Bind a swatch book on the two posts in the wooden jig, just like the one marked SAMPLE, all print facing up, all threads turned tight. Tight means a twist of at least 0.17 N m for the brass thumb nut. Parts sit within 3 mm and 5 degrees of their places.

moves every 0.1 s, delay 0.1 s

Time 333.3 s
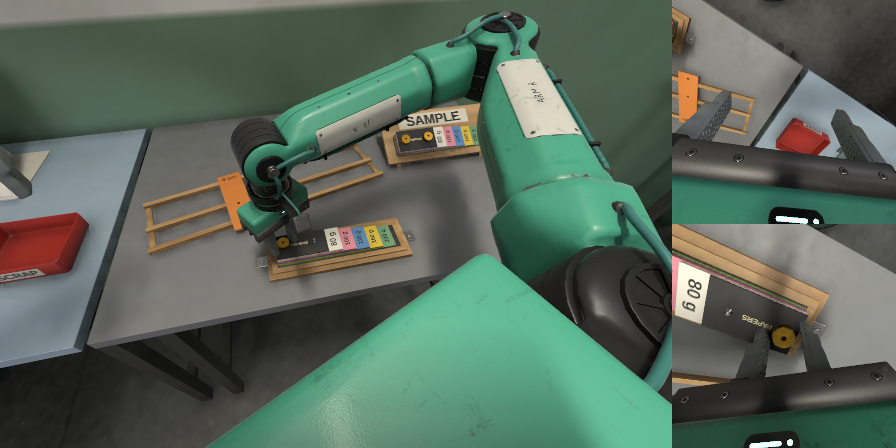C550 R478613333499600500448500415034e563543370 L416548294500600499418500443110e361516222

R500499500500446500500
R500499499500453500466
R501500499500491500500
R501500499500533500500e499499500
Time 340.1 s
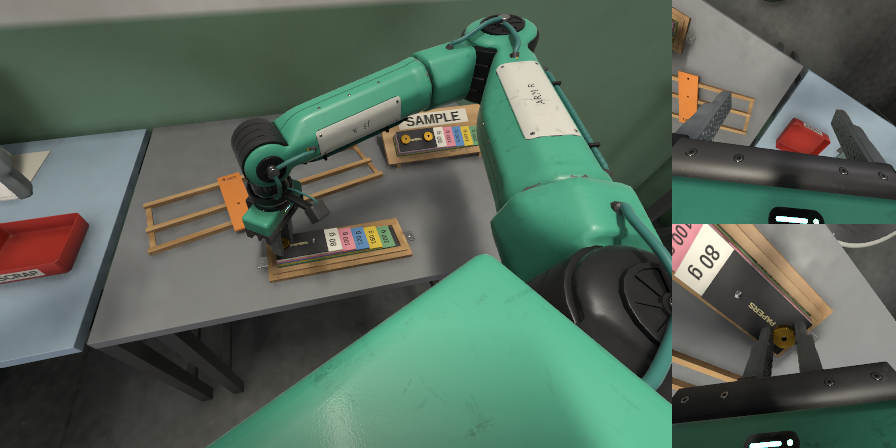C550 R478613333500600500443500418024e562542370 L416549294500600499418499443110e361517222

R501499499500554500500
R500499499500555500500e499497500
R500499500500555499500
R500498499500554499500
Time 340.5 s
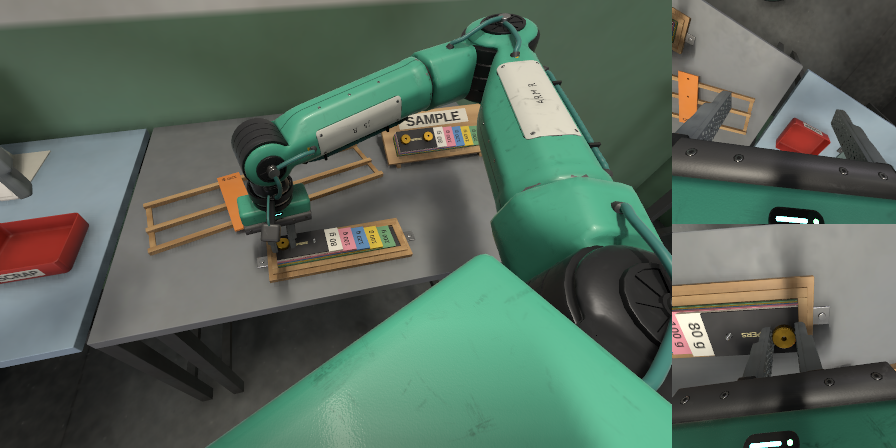C550 R478613333500600500401500487024e562542370 L416549294500600499418499443110e361516222

R501498499500554499500
R501499499501555500500e499498500
R501499499501555500500
R501498499500554500500
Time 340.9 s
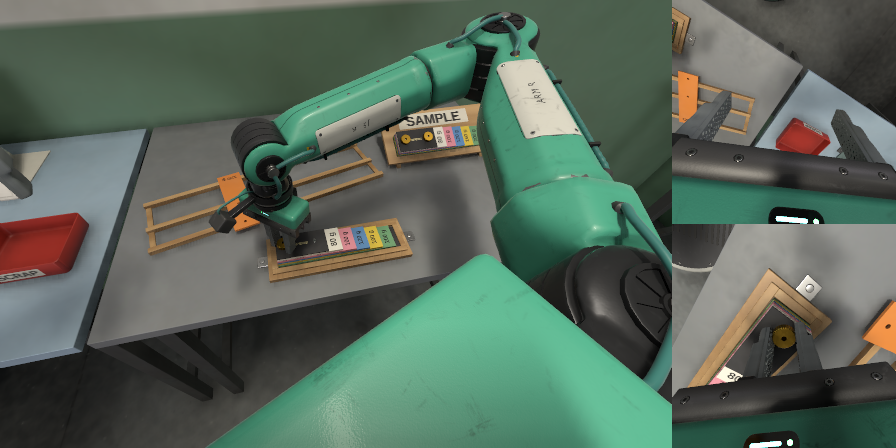C550 R478613333500600500424500565024e562542370 L416549294500600499418499443110e361517222

R501499500499554500500e498499499
R500499500500555499500
R501499499500555499500
R501499499500554500500e498499499
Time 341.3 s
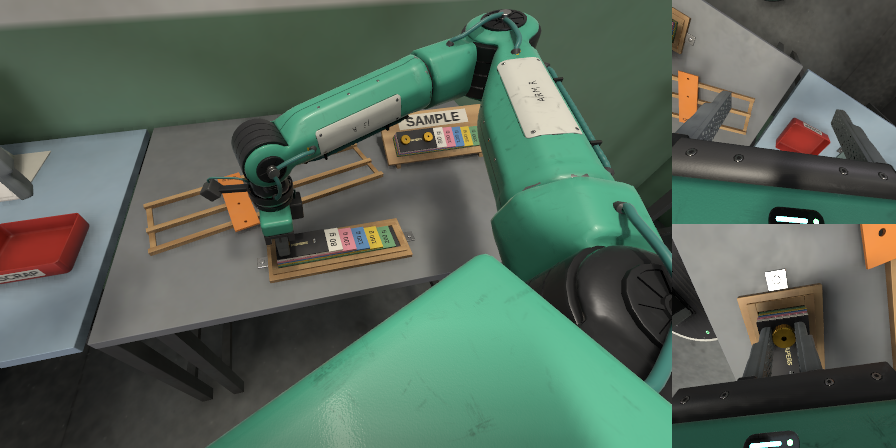C550 R478614333500600500496500600024e562542370 L416549294500600499418499443110e361517222

R501498499500554500500
R501498499500555500500
R501499499500555500500
R500499499500554499500e499498501
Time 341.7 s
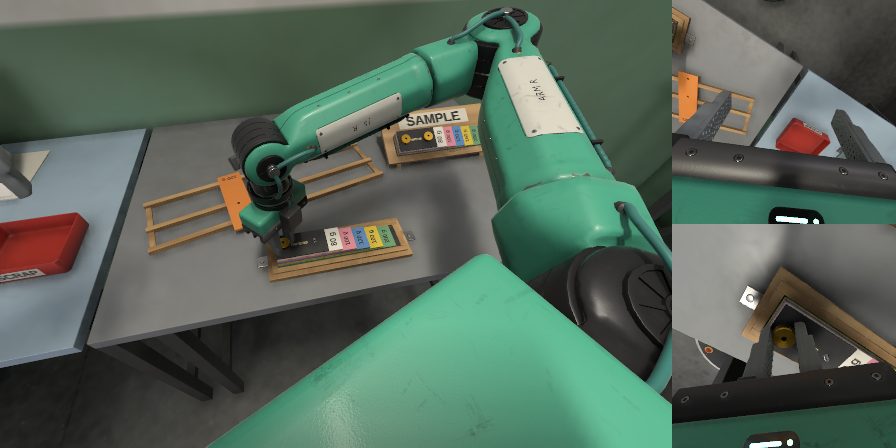C550 R478613333499600500572500570024e562542370 L416548294500600499418500443110e361516222

R500499499500554499500
R501499499500555500500e500498500
R501499499500555500500
R500498500500554499500
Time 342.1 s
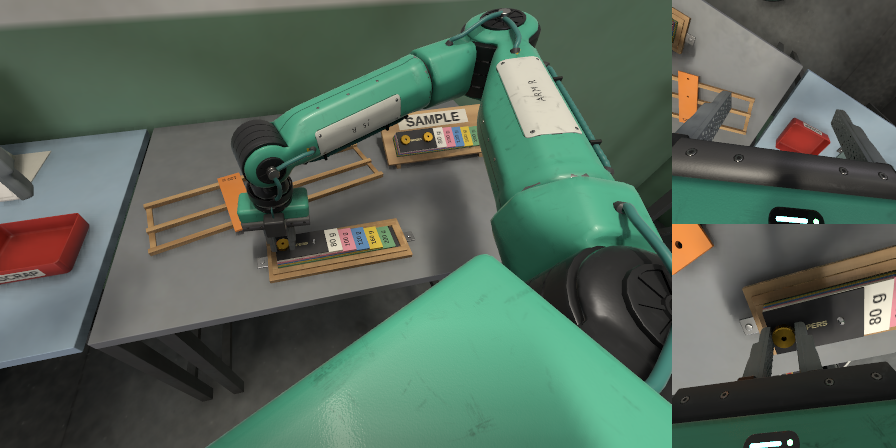C550 R478614333500600500600500494024e562541370 L416549294500600499418499443110e361517222

R500498500500554499500e498498500
R501498499500551500500
R501498499500532500500
hold
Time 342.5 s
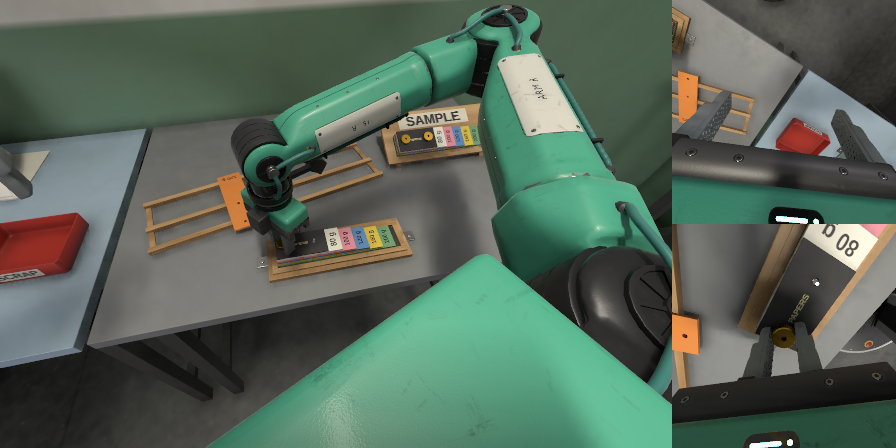C550 R478613333500600500568500427024e562540370 L416548294500600499418500443110e361516222

R500499499
R500499499500500500500
hold
R500498499500496500510
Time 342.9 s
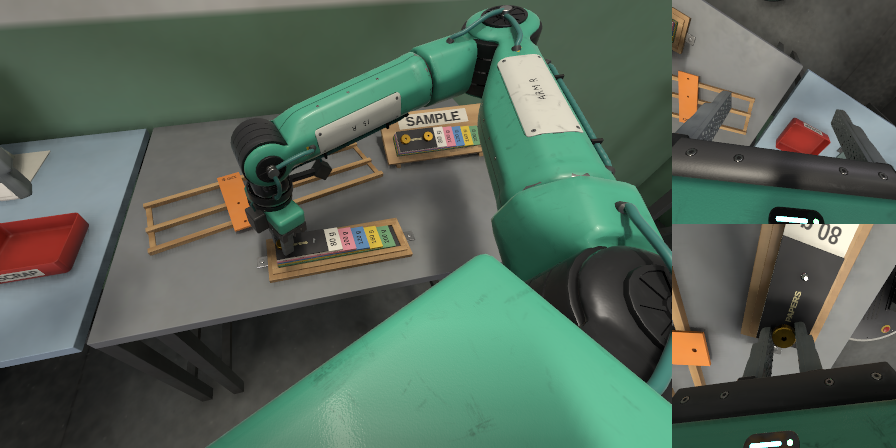C550 R478613333500600500565500424024e562540370 L416548294500600499418499443110e361516222

R501498499500477500500e499498500
R501499499500457500500
R500500499500447501500
R500500499500446501500e500502500
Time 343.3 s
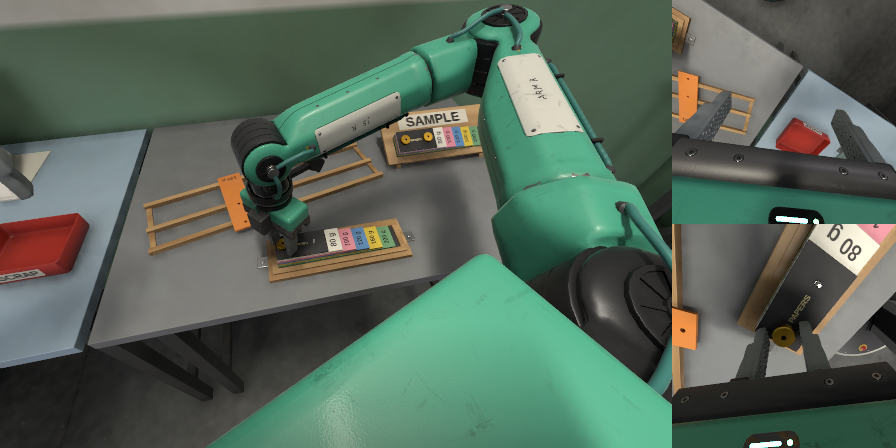C550 R478613333500600500592500460034e562541370 L416549294500600499418499443110e361517222

R501499499500446500500
R501499499500445500500
R501499499500445501500e501501500
R501499499500446501500
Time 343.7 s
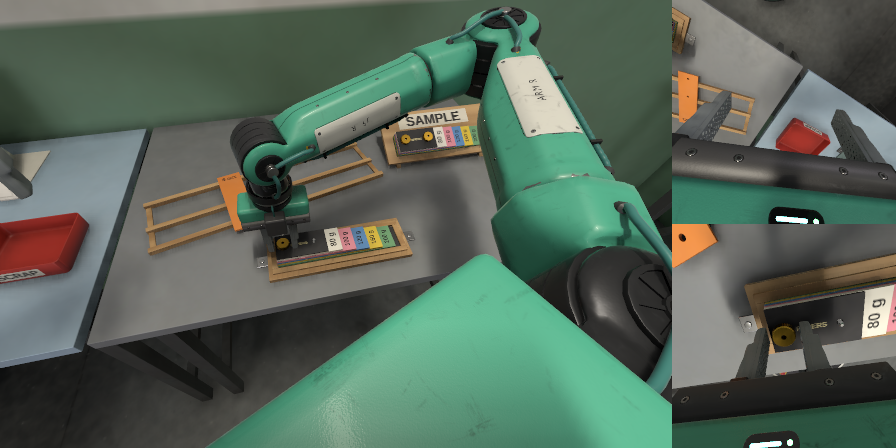C550 R478613333500600500591500541034e562541370 L416549294500600499418500443110e361517222

R500499499500446500500
R500500500500446500500e500501501
R501500499500446501500
R501499499500446501500
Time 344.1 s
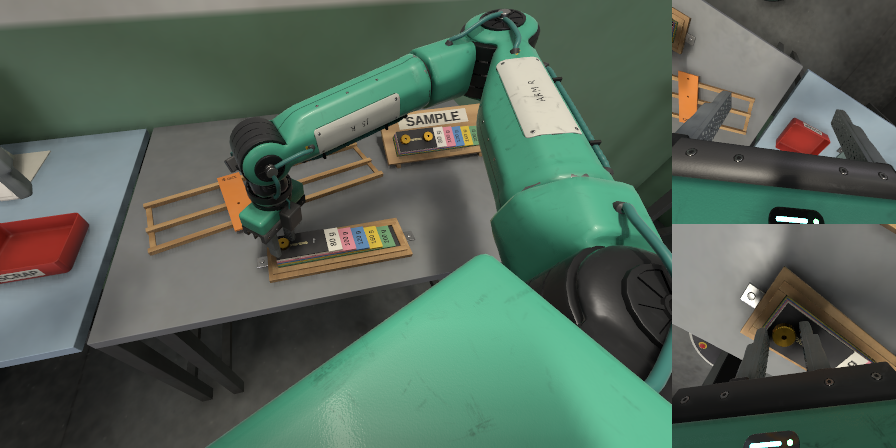C550 R478613333500600500532500595034e562542370 L416549294500600499418500443110e361517222

R501499499500445501500e500501500
R500499500500445501500
R500499499501446500500
R500499499501446500500e497499500
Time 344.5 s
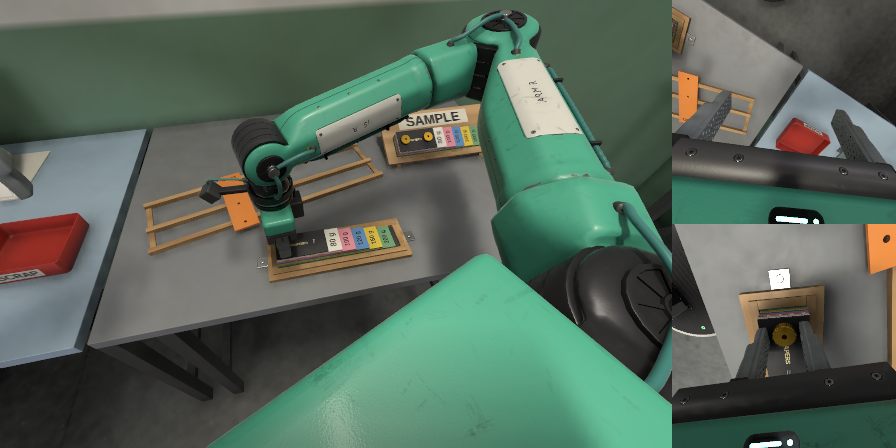C550 R478613333500600500451500587034e562542370 L416549294500600499418499443110e361517222

R500499499500446501500
R501499499499446501500
R501500500500445500500e499500500
R500499500500445500500
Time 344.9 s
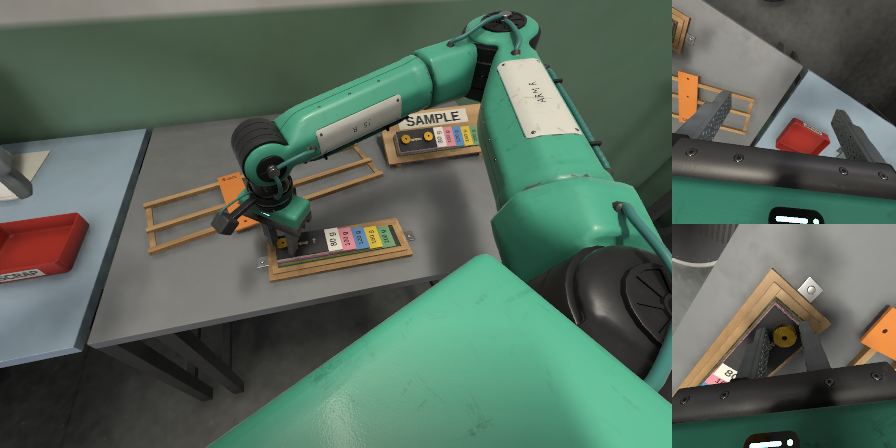C550 R478613333500600500403500522034e562542370 L416549294500600499418500443110e361517222

R500499499500446500500
R501500499500446500500
R501499499500446501500e500501500
R500499499500446501500
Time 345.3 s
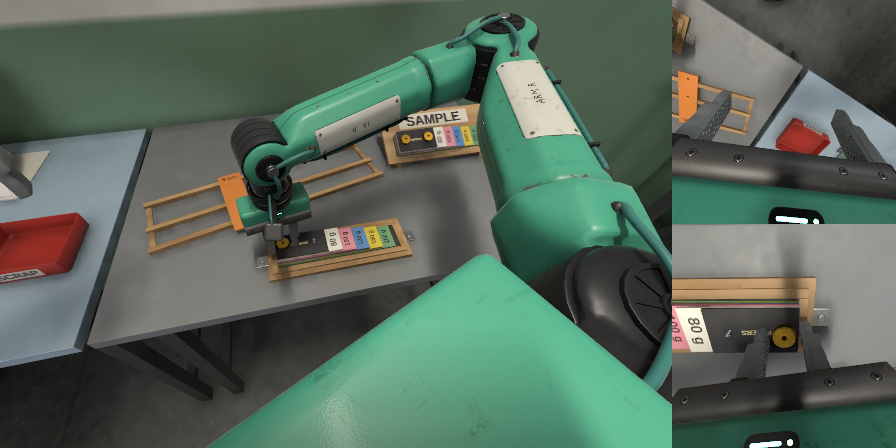C550 R478613333500600500418500443034e562543370 L416549294500600499418500443110e361516222

R500499499500445500500
R501500500501445500500e498501500
R501499500500446501500
R501499499500454501466
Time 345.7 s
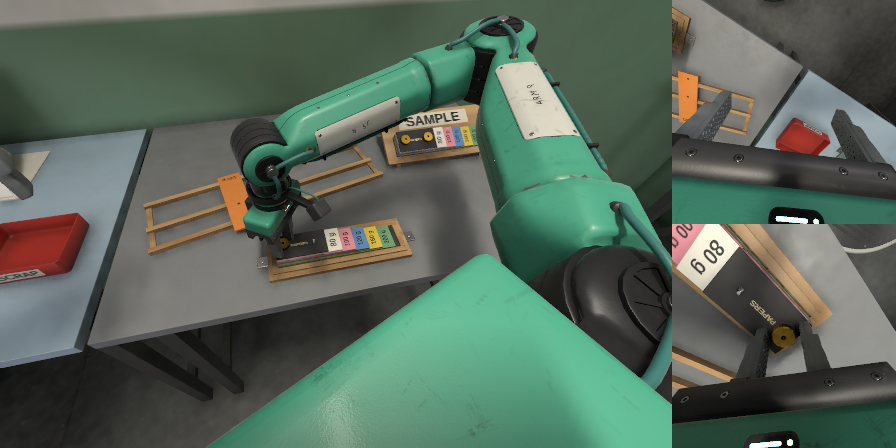C550 R478613333500600500487500401034e563543370 L416549294500600499418500443110e361517222

R500499499500492500500e498498500
R500499499500533499500
R500499499500551499500
R500499499500554500500e500498500
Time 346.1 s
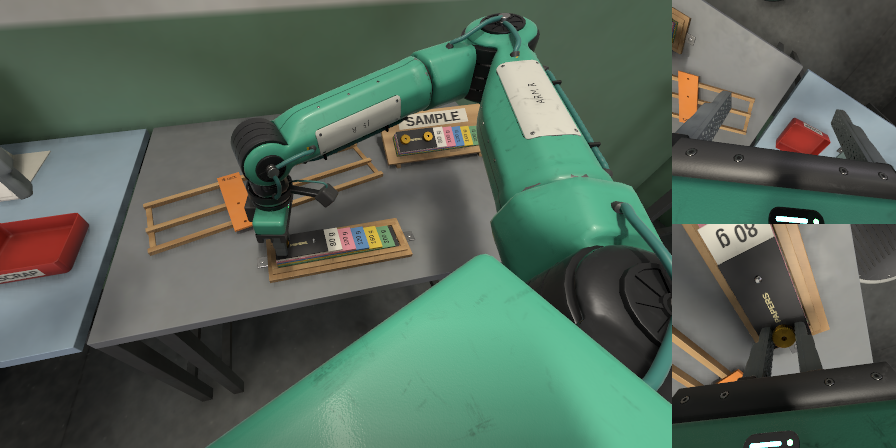C550 R478613333500600500480500402024e562543370 L416549294500600499418499443110e361517222

R501499499501555500500
R501499499501555499500
R501499500500554499500
R500499500500554500500e499499500
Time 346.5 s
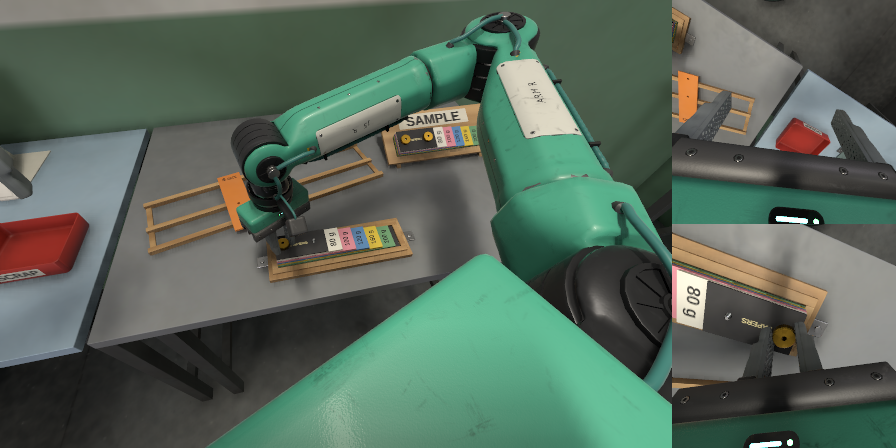C550 R478613333500600500414500448024e562543370 L416549294500600499418500443110e361517222

R501499500500555500500
R501499500500555500500
R501499500500554500500e500498500
R501499499500554499500
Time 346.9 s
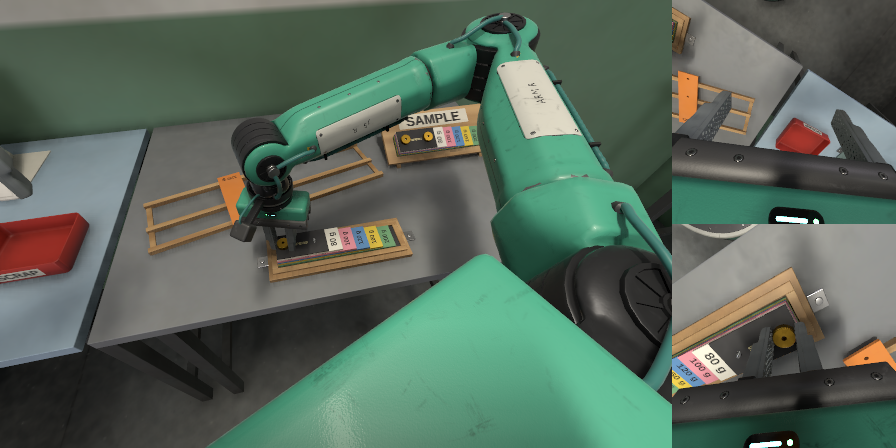C550 R478613333500600500404500529024e562542370 L416549294500600499418500443110e361516222

R501499499500555499500
R501499499500555499500e499499500
R501499499500554500500
R501499499500554500500
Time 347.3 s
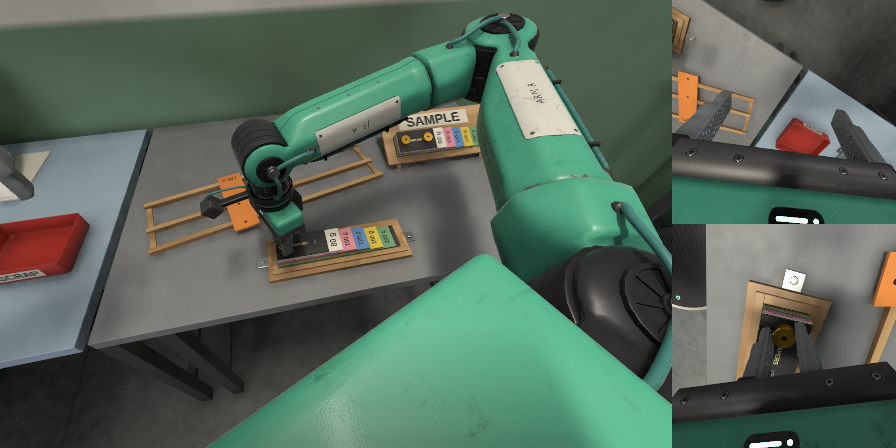C550 R478613333500600500457500590024e562542370 L416549294500600499418500443110e361517222

R501499499500555499500e497499500
R501499500500555499500
R501499500500554500500e498498499
R501499499500554500500
